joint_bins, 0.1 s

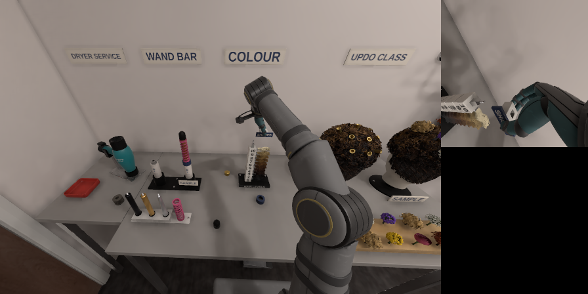R joints 20 20 46 58 -46 77 10, 553 8 291, 0 -40 -92, 100 0 0, 29, tips 12 17 104, 17 59 105, 3 59 105. Torso joints 348. Base. Camera 28 162 577, 82 3 -58, 3 -100 0

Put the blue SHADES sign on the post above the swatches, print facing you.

132 126 131 136 128 124 133 45 128 128 128 128 128 128 128 128 128 128 128 128 128
